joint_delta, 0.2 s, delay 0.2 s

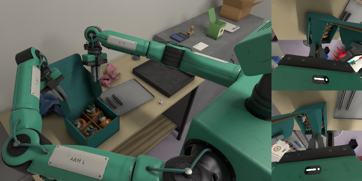R joints 83 -5 -64 39 -92 104 42, 701 76 280, -30 25 -92, 1 -96 -26, 9. L joints 83 35 -73 64 -78 105 32, 691 257 279, -27 -29 -92, 5 -96 29, 10. Torso joints 695. Base. Camera 31 467 906, 52 -52 -68, -68 -74 4

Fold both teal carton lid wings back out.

R461579490709465440588499 L474573513650466413541499 B500500500
